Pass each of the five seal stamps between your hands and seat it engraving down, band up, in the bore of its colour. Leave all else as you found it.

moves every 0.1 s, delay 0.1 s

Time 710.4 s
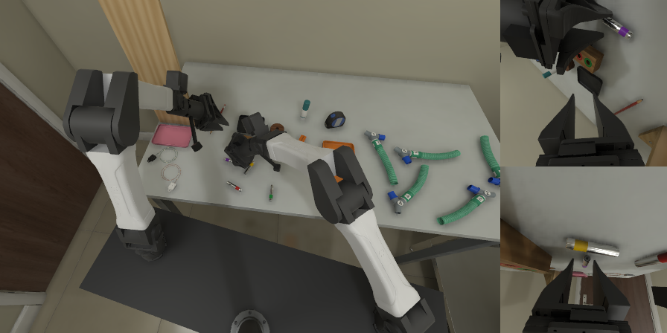C559 R489682366434572522466497406034 L478652385569561540433574502032

hold
hold
R498502500500500500466
hold
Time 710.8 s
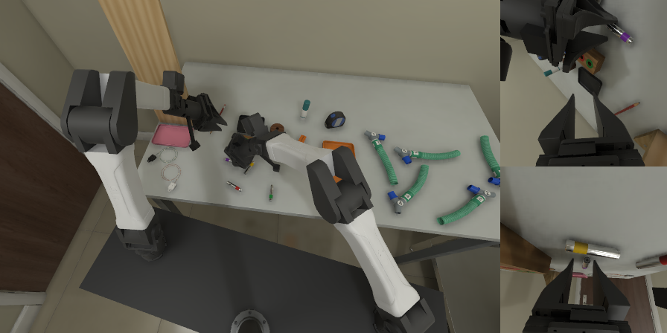C559 R489682366434572522466497406034 L478652384569560539435576499032

hold
hold
R500501499500501500500 L500497499499499499500
R501494498501502502500 L505499489496498497500
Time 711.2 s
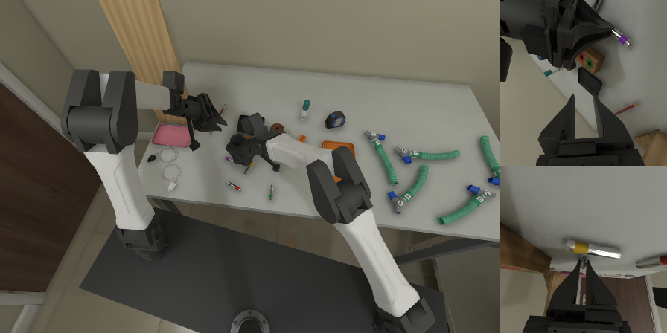C559 R489682366434572522466498406010 L478652384570560539435576499032

R503484497501504503500 L510501478492496494500
R508468495503508506500 L515502466489495491500
R512453497506511509500 L520501460488495489500
R516448496507512510500 L519501460488495489500
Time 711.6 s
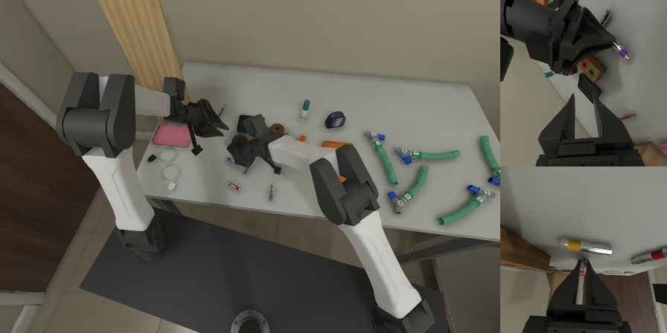C559 R495675360433569528459496409010 L485651371573558536442580486032

R515452499508511510500 L515501466489496491500
R514464498506509508500 L510500474492497493500
R511476497504507506500 L508498480494498494500
R506487498 L505498488
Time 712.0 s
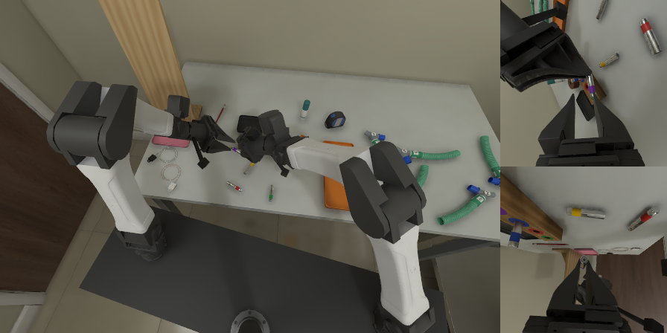C559 R497661363430558542447498415010 L487653362577555532453584472032

hold
hold
L501499499500500500500
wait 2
L507504503
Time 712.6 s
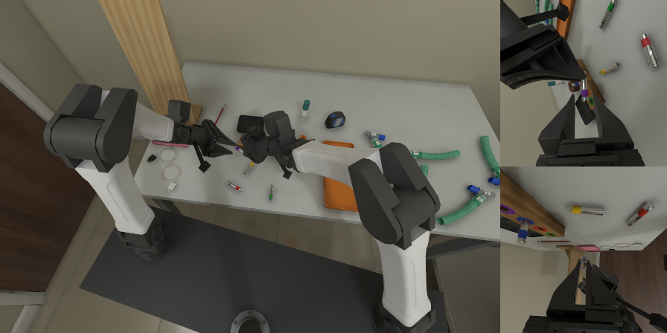C559 R498661362430558543446497416010 L488653361578554532454584470032

L513508506500500499500
L516510507
L514510506
R500492503 L511508505
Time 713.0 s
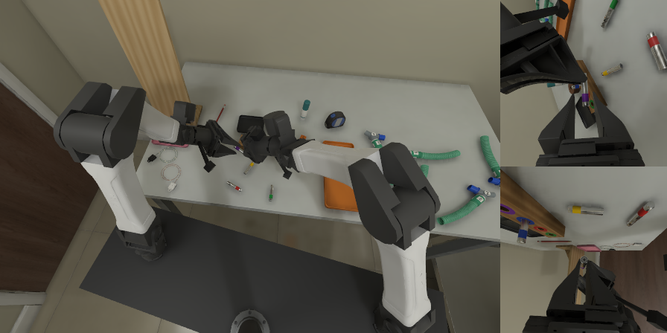C559 R498661362430558543446497416010 L493656362579553532455584470032

L507506504
L504503503
hold
hold
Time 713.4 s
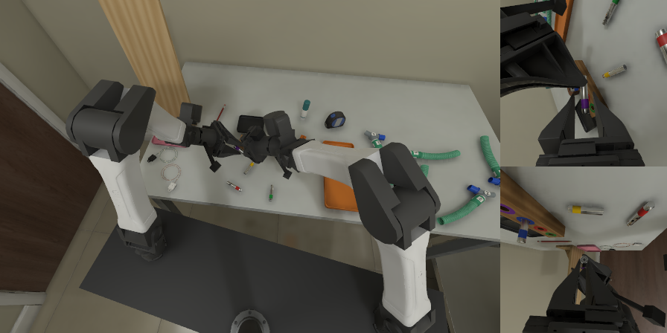C559 R498661362430558543446497416010 L495658364579553532455584470032

L501501501500500500468
hold
hold
hold
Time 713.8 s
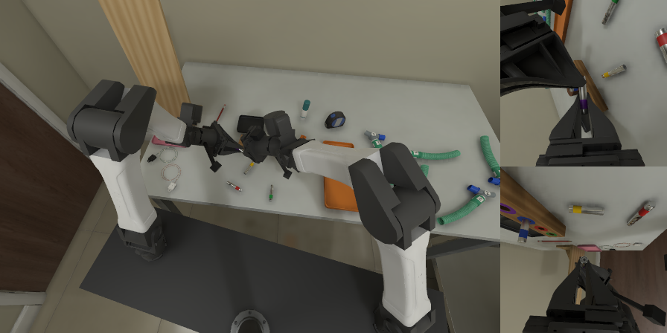C559 R498661362431558543446497416010 L495658364578553532455584470011

hold
hold
R500493502501501501519
hold
hold
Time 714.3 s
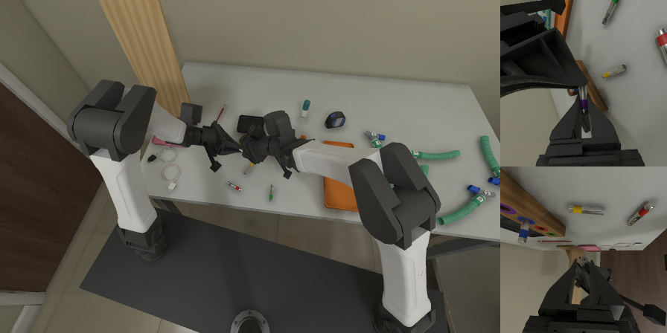C559 R498660362431558544445497416029 L495658364578553532455584470011

hold
R500493502 L501499501
R502489500 L497499503502502502500
R505484497 L496498505505503505500
R508480494 L500497508508504508500
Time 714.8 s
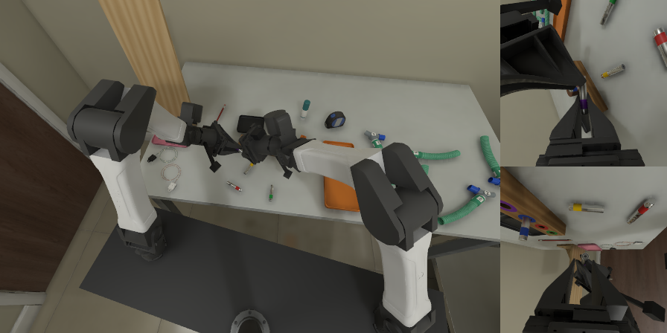C559 R499658361431557544445498416029 L494658364577555531452583473011

R511480491500500500500 L506496510511505510500
R517487484499499498500 L512495513514507512500
R522496478498499497500 L517494512515508513500
R522505475497499496500 L519493511515508513500
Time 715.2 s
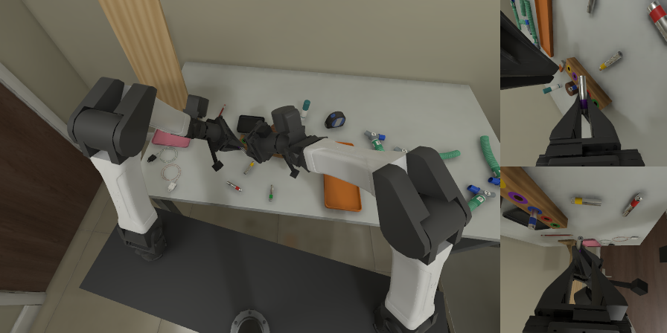C559 R508651352431558543446498416029 L501657364570563535436576490011

R520510475497498496505 L520493511515507513500
R519512475497498496500 L520494511515507513500
R520512475497499496500 L521495510515508513500
R519511478498499496500 L521496509515508513500
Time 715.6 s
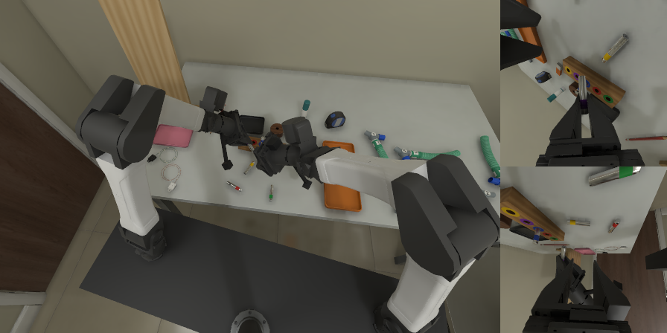C559 R513658346434564539447498415034 L505658371561568540423563510011

R517509481498499497500 L522497508515508513500
R514507485499499498500 L521498508514508513500
R512505488499499498500 L521499508514508513500
R509504490 L522498510514507514500
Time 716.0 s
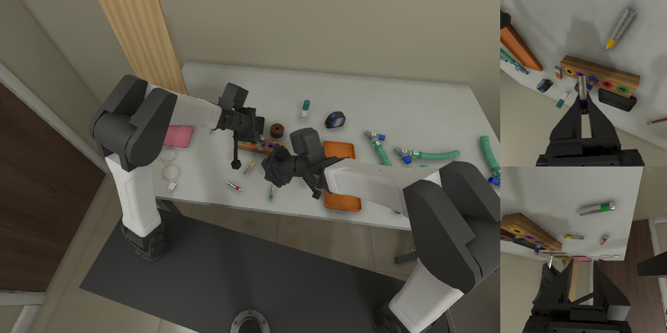C559 R519661340436568537448498415034 L513657374552571548415544529011

R506503492500499499500 L522497510514507514500
R504502494 L522496511514508513500
L521497510514508513500
R500499499500500500500 L520499509514507513500
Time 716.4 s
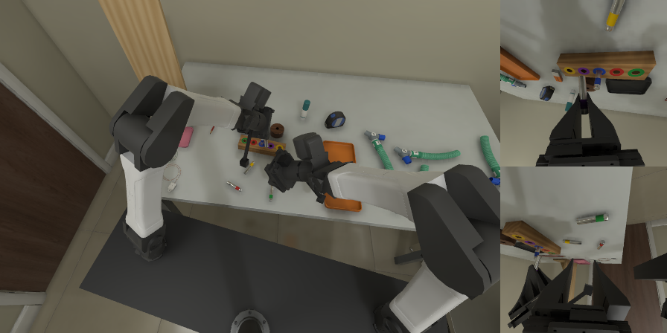C559 R521663338437569536449498414034 L520657378543571556412520543011

R500498500 L519500509514507512500
L515502509512506510500
L512503509509505508500
L507505507506503505500
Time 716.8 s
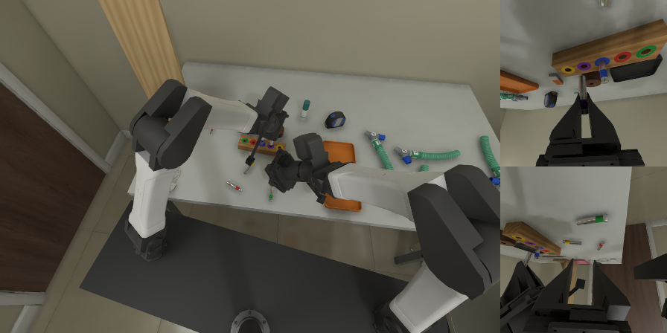C559 R521663337437569536449498414034 L525659381537568563414499552011

L503507506
L501507504
L502505502
L501503501
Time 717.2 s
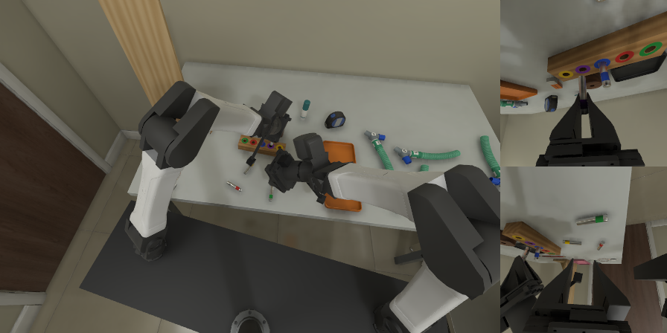C559 R521663337437569536449498414034 L525662382537567564415496552011

hold
hold
hold
L499502501
L498503501
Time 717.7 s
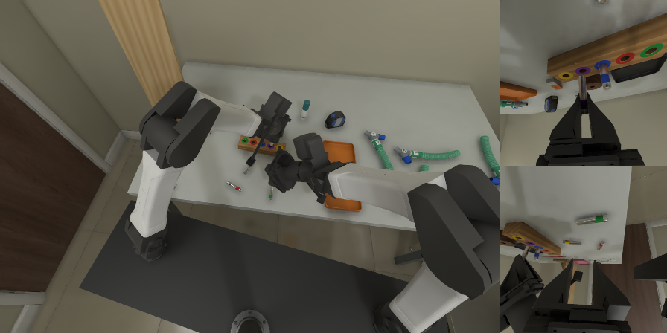C559 R521663337437569536449498414034 L525662382537567564415496552011

L498504501
L499503503
L499505503
L500506503
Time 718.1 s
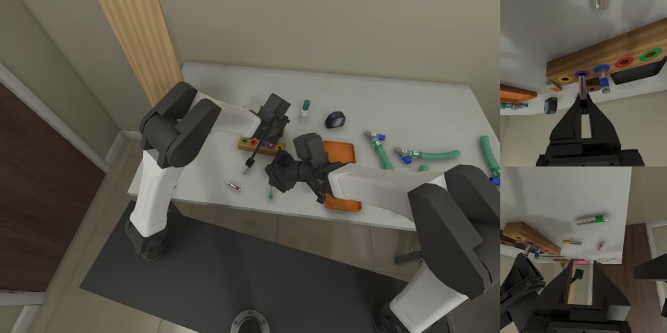C559 R521663337437569536449498414034 L525664382537568564415496553011

L501507502502500499500
L502506502503500498500
L499506502506500495500
L497505501509500492500
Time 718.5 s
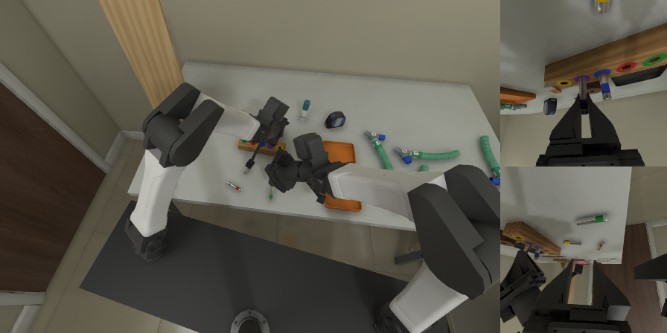C559 R521663337437569536449498414034 L525667383538564567415497552011

L498505499510500491500
L498506498508500493500
L498503501505500495500
L499502502
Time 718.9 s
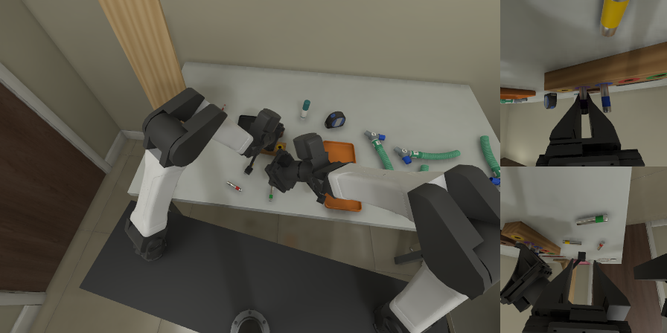C559 R521663337437569536449498414034 L524669382544553573415499552011

L501502501
hold
hold
L500502500500500500512
hold
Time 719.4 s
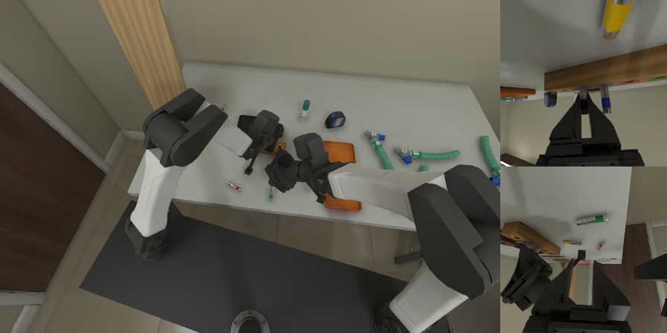C559 R521663337437569536449498414034 L524669382545552573415500553011

hold
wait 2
L497496496
L493488491
L482477486
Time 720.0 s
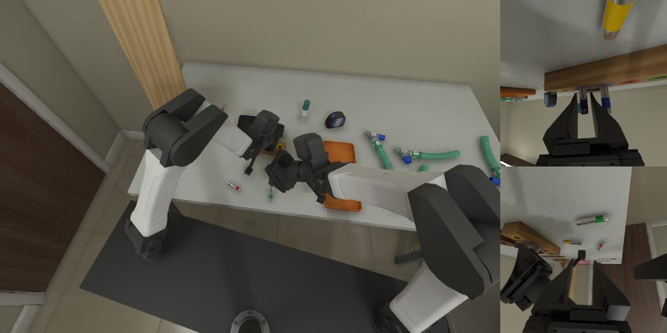C559 R521663337437569536449498414034 L524668381545552573415500553023

R499498501 L474467483
R490500502 L464466486501500500500
R480503504500500499500 L454472494501500501509
R465507505500500498500 L449486507
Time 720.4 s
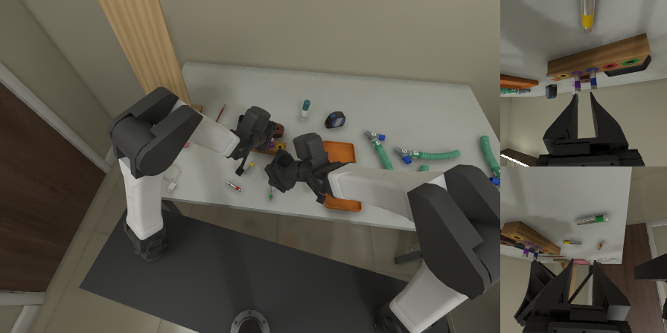C559 R519663338437569536449498414034 L513656376545551573415499552023

R455511504499500498500 L450498519500500502500
R450515503498500497500 L454508530
R449517503498500497500 L460513534
R455517503 L469513532
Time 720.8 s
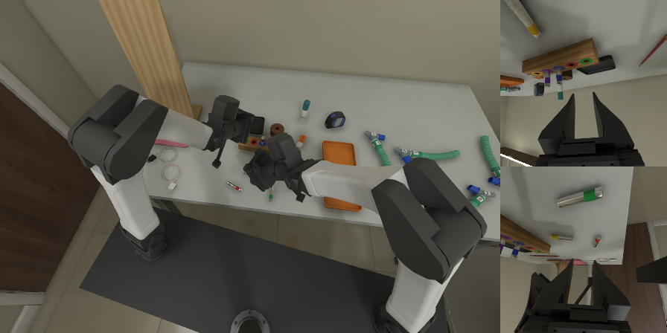C559 R501667340439571535449499414034 L493655384543552574415497552032

R464516503499499498500 L476510527501500501500
R477515502 L485505518
R487514503499500499500
R494510501 L497501503
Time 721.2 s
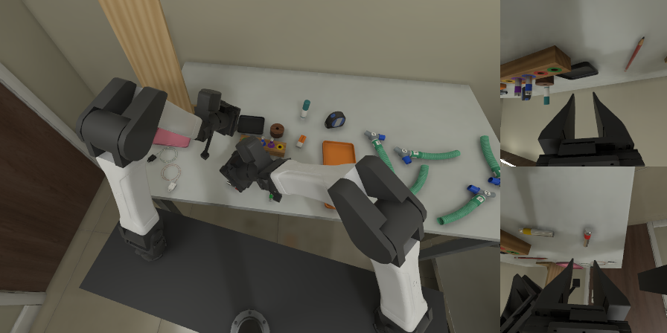C559 R492670337440572534449499414034 L488657389543552574415496552032

R497506502
hold
hold
R495509503
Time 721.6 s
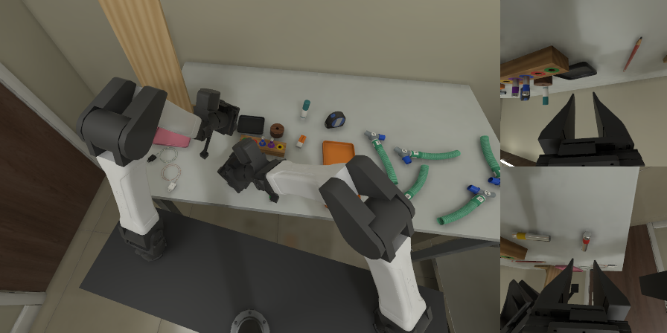C559 R488674341440573534449498414034 L485659393543552574415496552032

R491517505500501500500
R490520505
R492517504
R494512504
